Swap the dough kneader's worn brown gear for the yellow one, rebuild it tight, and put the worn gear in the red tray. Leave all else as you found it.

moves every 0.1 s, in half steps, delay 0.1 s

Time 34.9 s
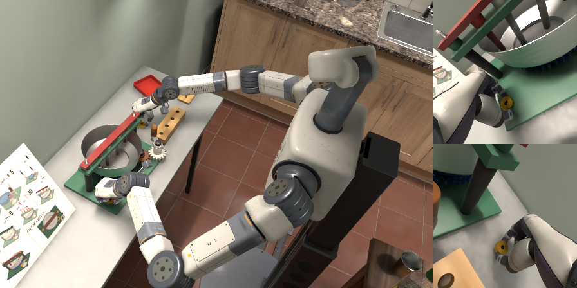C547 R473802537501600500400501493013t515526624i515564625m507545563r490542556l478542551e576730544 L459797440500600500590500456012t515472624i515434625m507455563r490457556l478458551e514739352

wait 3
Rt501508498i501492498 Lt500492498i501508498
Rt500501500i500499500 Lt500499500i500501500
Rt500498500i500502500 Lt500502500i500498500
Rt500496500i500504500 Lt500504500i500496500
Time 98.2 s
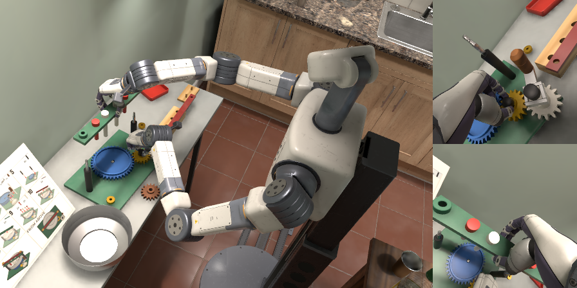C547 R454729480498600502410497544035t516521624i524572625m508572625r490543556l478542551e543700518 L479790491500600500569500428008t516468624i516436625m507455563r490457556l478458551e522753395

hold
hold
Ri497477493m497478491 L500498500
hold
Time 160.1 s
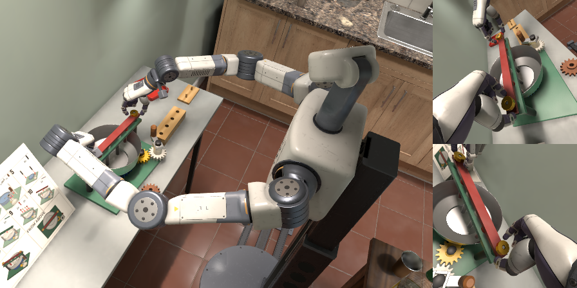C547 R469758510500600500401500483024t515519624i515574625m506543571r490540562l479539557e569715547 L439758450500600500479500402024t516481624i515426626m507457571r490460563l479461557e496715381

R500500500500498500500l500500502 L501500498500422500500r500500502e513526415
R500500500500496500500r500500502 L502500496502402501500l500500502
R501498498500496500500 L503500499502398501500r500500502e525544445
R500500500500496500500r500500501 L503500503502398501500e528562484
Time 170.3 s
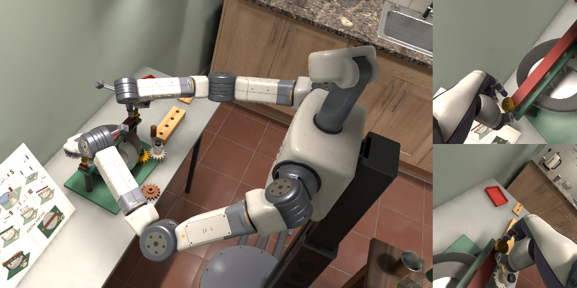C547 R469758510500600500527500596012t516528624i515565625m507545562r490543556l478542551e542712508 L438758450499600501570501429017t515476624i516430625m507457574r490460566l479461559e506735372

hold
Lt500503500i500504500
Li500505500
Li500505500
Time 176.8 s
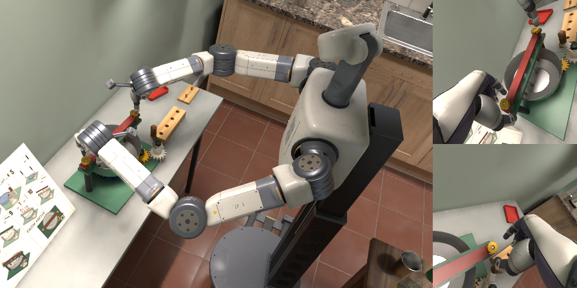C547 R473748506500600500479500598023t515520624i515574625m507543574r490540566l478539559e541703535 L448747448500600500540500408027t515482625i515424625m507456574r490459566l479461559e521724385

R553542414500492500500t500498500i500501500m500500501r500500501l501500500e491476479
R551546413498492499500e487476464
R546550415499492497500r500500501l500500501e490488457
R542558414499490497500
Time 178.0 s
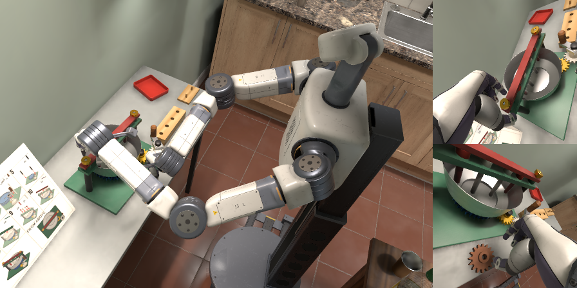C547 R492789457500600500461500592025t515519624i515574625m507543575r490540567l478539560e544722502 L448747447500600500540500408027t515482625i515424625m507456574r490459566l479461559e521724385

R499538493e517532485
R501514498
hold
hold
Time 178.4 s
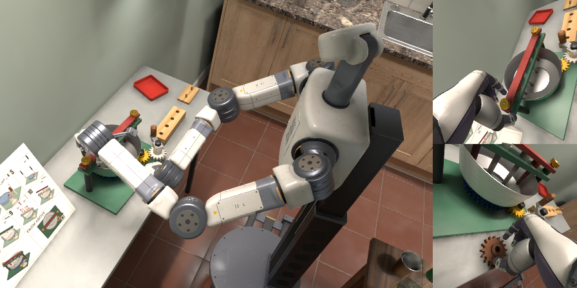C547 R492794456500600500460500591025t515519624i515574625m507543575r490540567l478539560e546726500 L448747447500600500540500408027t515482625i515424625m507456574r490459566l479461559e521724385

hold
R499514502t500503500m500500499
R499526502t500508499i500495500m500500498r500500498l501500499
R502528501t500503500i500499500m499500500r500500499l501500500
R500520500t500507499i500494499m500500499r500500498l500500499
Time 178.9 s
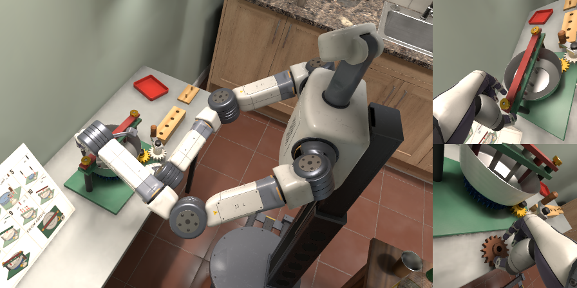C547 R492797456500600500460500591019t515523624i515572625m507543573r490540566l479539559e547728499 L448747447500600500540500408027t515482625i515424625m507456574r490459566l479461559e521724385

Rt500501500i500499500m500500501r500500501l500499500
R500504500t501506499i501494499m500500498r500500499l500500499
Rt500496501i500502501m500501501r500500501l500500501
Rt500499501i499498501
Rt500497501i499499501
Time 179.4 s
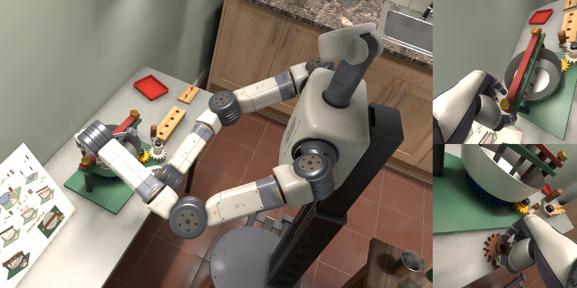C547 R492799456499600500460500591017t515524624i515568625m506544574r490540566l478539560e548728498 L448747447500600500540500408027t515482625i515424625m507456574r490459566l479461559e521724385

Ri499497500
Ri500495500
Ri500495500
Ri500495500
Rt500504499i500498499
Rt500509498i501493498m500500498r500500498l501500498
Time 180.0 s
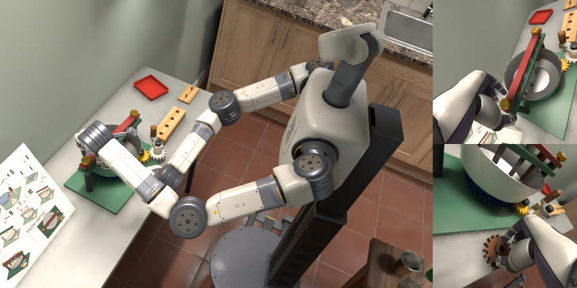C547 R492799456499600500460500591015t515524624i515564625m506544574r490540566l478539560e548728498 L448747447500600500540500408027t515482625i515424625m507456574r490459566l479461559e521724385

Rt501514497i502488496m500500497r500500497l501500497
Rt501515497i502486496
Rm500500497r500500497l501500497
Rm500500497r500500497
Rm500500497l501500498
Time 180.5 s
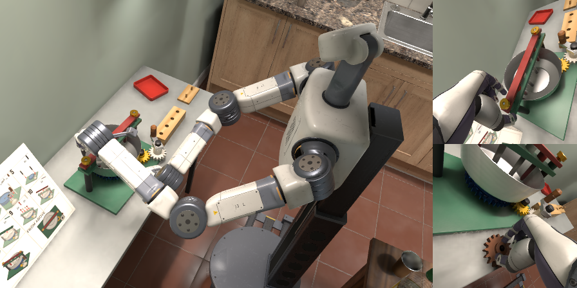C547 R492799456500600500460500591013t515526624i515563625m507544571r490540562l479539556e548728498 L448747447500600500540500408027t515482625i515424625m507456574r490459566l479461559e521724385

Rm500500497r500500497l500500498
hold
R500498500m500500497r500501497l500500498
R500472500
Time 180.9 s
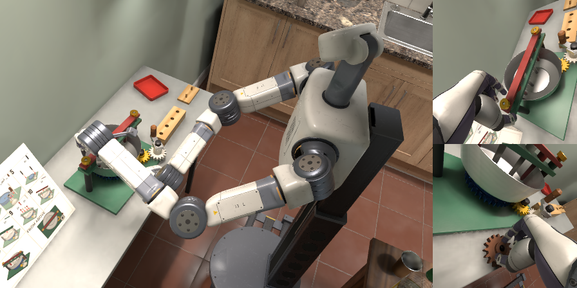C547 R492799456500600500460500591012t515526624i515563625m507544567r490540559l479539554e548728498 L448747447500600500540500408027t515482625i515424625m507456574r490459566l479461559e521724385

R500442500m500500497l500501498
R501416503
R508406508500498500500m500501498r499501499e478462537
R521408528e479462561
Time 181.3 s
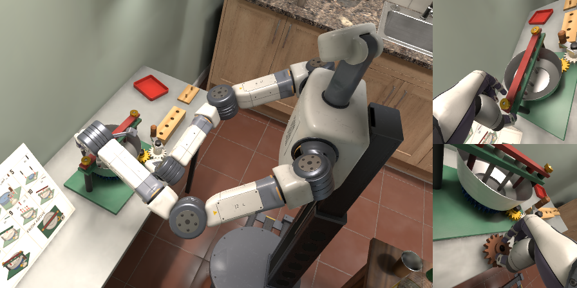C547 R493784456499600500459500591012t515526624i515563625m507545564r490541557l479540552e544723504 L448747447500600500540500408027t515482625i515424625m507456574r490459566l479461559e521724385

R536416549501498498500l500501499e484468580
R544434572501496498500r500501499e487458601
R546452588e490440608
R543472600501496498500e495422612
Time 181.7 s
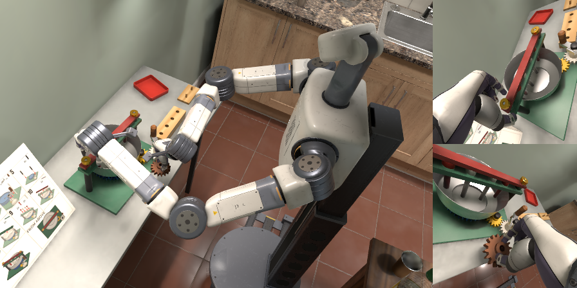C547 R501770469499600500457500590013t515526624i515563625m507545563r490542556l478541551e541714523 L448747447500600500540500408027t515482625i515424625m507456574r490459566l479461559e521724385

R536484606e505422608
R528492611501498498500e518438605
R520496614501498498500e527442602
R514502614501496498500e536456597
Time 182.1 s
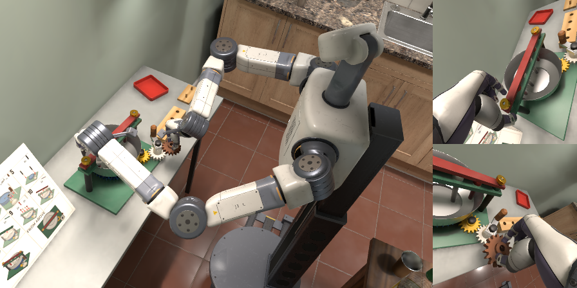C547 R507767491499600500455500589013t515526624i515563625m507545563r490542556l478541551e544700545 L448747447500600500540500408027t515482625i515424625m507456574r490459566l479461559e521724385

R507504615e544468594
R501510613501496498500e550484588
R493510612e556486586
R488512612500496500500e556486575
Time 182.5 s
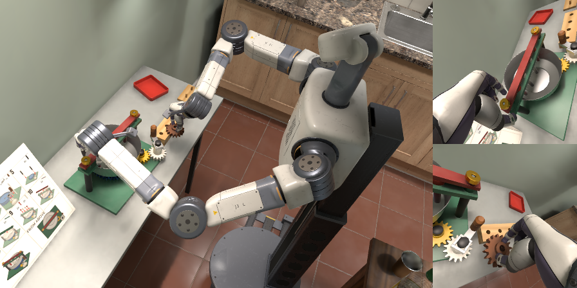C547 R507769515500600500453500588013t515526624i515563625m507545563r490542556l478541551e554695563 L448747447500600500540500408027t515482625i515424625m507456574r490459566l479461559e521724385

R485514611e558494569
R478514610500496500500e557502560
R475516609
R470516609500496500500t503514496r500501500l500501500
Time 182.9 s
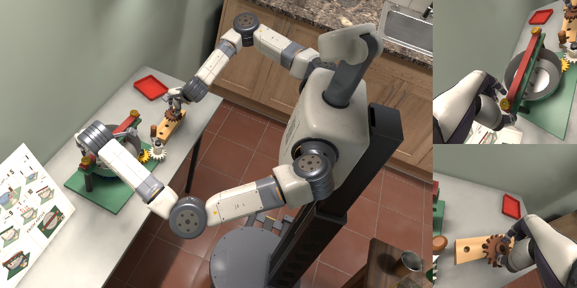C547 R503772538500600500451500587013t515526624i515563625m507545563r490542556l478541551e566695576 L448747447500600500540500408027t515482625i515424625m507456574r490459566l479461559e521724385

R468518608
R465518607502496501500
R461518605e527498520
R460518602500496500500e515502511
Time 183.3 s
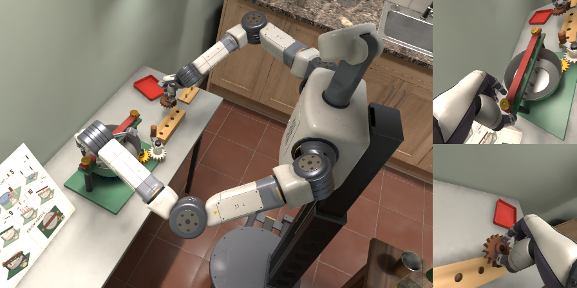C547 R495776562501600500448500585013t516527624i515563625m507545563r490543556l478542551e573696581 L448747447500600500540500408027t515482625i515424625m507456574r490459566l479461559e521724385

R456518601e510504506
R453520599499496502500e500508500
R449522598
R445520596501498503500
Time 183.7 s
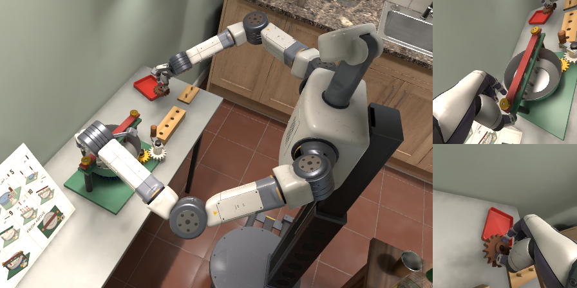C547 R487780581501600499446501584013t516527624i515563625m507545563r490543556l478542551e573697581 L448747447500600500540500408027t515482625i515424625m507456574r490459566l479461559e521725385

R447522591502496501500
R454524576
R462522556
R477512529
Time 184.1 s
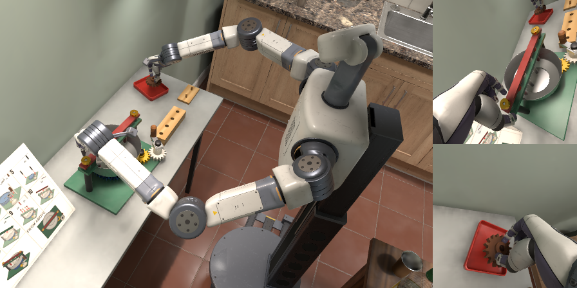C547 R477785598501600500445501583013t516527624i515563625m507545563r490543556l478542551e568703576 L448747447500600499540500408027t515482625i515424625m507456574r490459566l479461559e521724385

hold
hold
R501500498
hold
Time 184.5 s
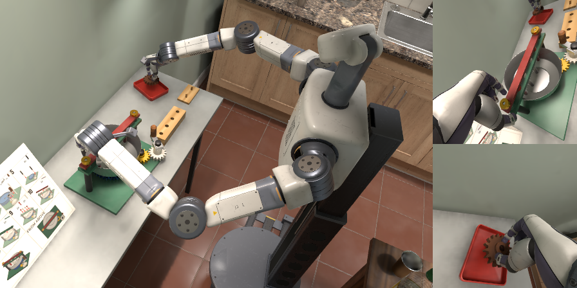C547 R476785598500600500445500583013t516527624i515563625m507545563r490543556l478542551e567704575 L448747447500600500540500408027t515482625i515424625m507456574r490459566l479461559e521724385

R500516500
R501540503
R503552503t501513497e488528482
R501548503499498502500e485524483
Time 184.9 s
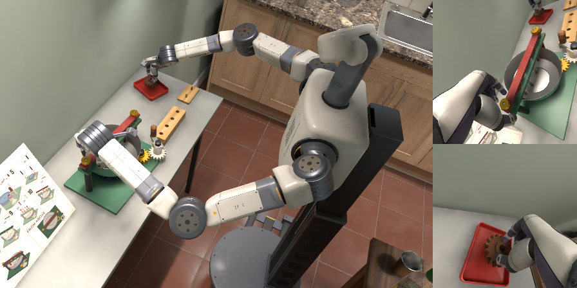C547 R477793599501600500445500583013t516527624i515563625m507545563r490543556l478542551e566708573 L448747447500600500540500408027t515482625i515424625m507456574r490459566l479461559e521724385

R499536502
R500528500
R501518498
hold
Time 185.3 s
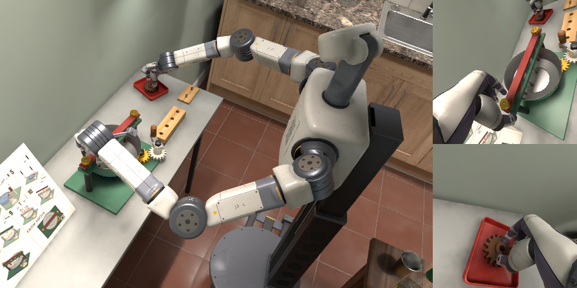C547 R476798599500600500444500583013t515526624i515563625m507545563r490543556l478542551e564711571 L448747447500600500540500408027t515482625i515424625m507456574r490459566l479461559e521724385

hold
hold
R500502500t501510497i502490497 L510494476500492500500t500506500i500494500
R500496500t500503499i500497499 L522488451500482500500t500508500i500492500
R501470498t500499500i500501500 L533482425500472500500i500493500
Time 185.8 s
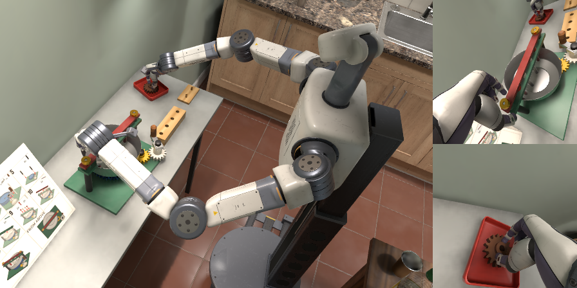C547 R476798599500600500444500583013t515526624i515563625m507545563r490543556l478542551e564711571 L449747445500600499543500410031t515485625i515421625m507456574r490459566l479461559e523726380

R503438497t500497500i500503500 L538480414500468500500
R515408491t500495500i500505500 L541478406500466500500
R529398477t500484500i500518500m500498503r500499502l501498502e542432550 L543476407500464500500
R545402464t500486500i500518500m500500506r500498506l500499503e553430550 L542476409501464498500
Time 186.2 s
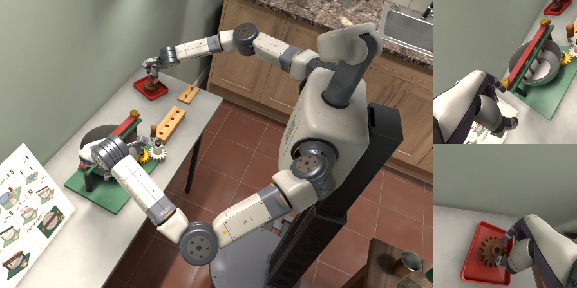C547 R478784597499600500444499583020t515522624i515568625m507545563r490543556l478542551e570701579 L457742427499600500563500422038t515490625i515416625m507456574r490459566l479461559e533728362

R557414456m500500506r500499504l500499504 L541478411501466498500
R554432457m499500506r500499503l500499503 L533484425500472500500
R545448464m499499505r500500502l501498504 L526486442500478500500
R525472480m500499504 L512492470
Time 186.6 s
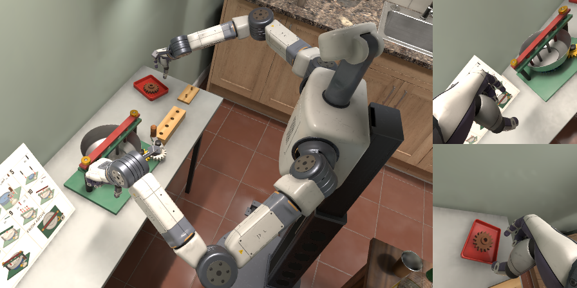C547 R490767588499600500444499583040t515509624i515584625m506544572r490541562l478540556e581691587 L465738409499600500580501439039t515490625i515416625m507456574r490459566l479461559e542727349

Rr500500502l501499504 L502498490499496497500
Rm500500501r500500502l500500502 L497502501
Rr500500502
Rr500500502
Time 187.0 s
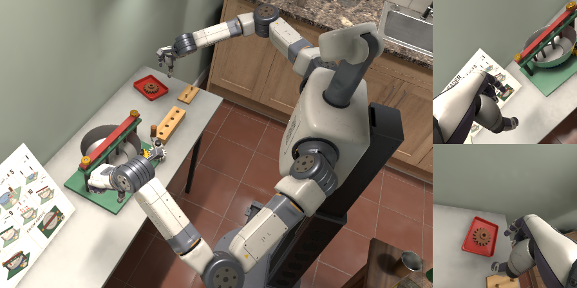C547 R491766587500600500444500583040t515509624i515584625m506544574r490541564l479539559e582691587 L466738408500600500581500441039t515490625i515416625m507456574r490459566l479461559e543726349

hold
Rr500499501
L500500500
hold
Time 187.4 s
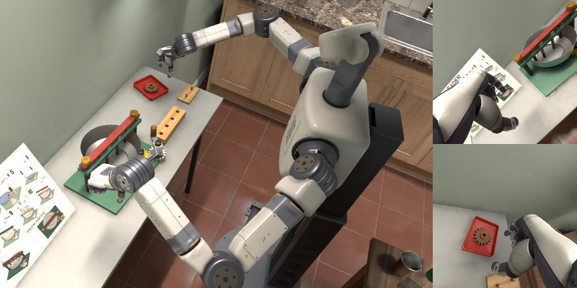C547 R491765587500600500444500583040t515509624i515584625m506544574r490540566l478539559e582691587 L466738408500600500581500441039t515490625i515416625m507456574r490459566l479461559e543726349

hold
hold
hold
hold
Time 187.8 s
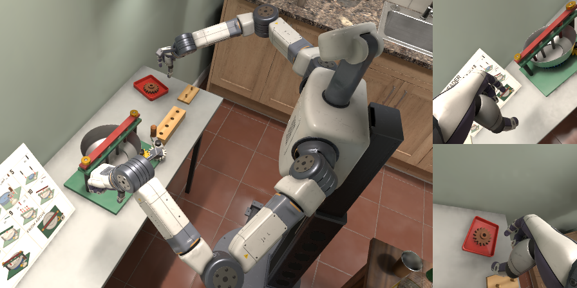C547 R491766587500600500444500583040t515509624i515584625m506544574r490540566l478539559e582691587 L466738408500600500581500441039t515490625i515416625m507456574r490459566l479461559e543726349

hold
hold
hold
hold
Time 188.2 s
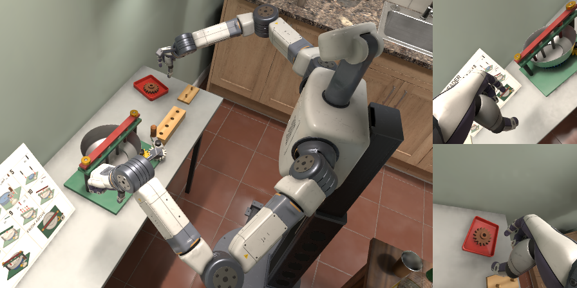C547 R491766587500600500444500583040t515509624i515584625m506544574r490540566l478539559e582691587 L466738408500600500581500441039t515490625i515416625m507456574r490459566l479461559e543726349

done
